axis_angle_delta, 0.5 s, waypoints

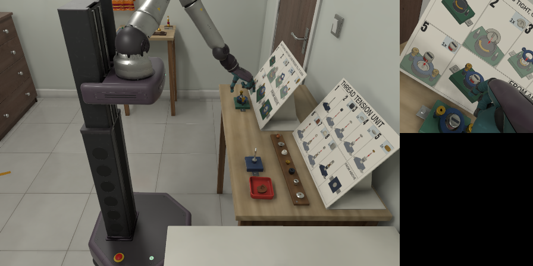R 501 305 901, 2 9 -100, 100 0 2, 62, tips 15 -4 123, 15 102 124, 7 44 74, -10 40 66, -22 39 59. Base. Camera 306 -1030 1563, -1 82 -57, 100 1 1

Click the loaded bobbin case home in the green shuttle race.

position: -4.7 -3.4 4.8; rotation: 0.35 -0.90 0.28 21.3; gripper: 7.2; thumb: 0.0 -0.8 0.0; index: 0.1 0.3 -0.1; middle: 0.0 0.0 0.0; ring: 0.0 0.0 0.0; little: 0.0 0.0 0.0
base: 0.0 0.0 0.0
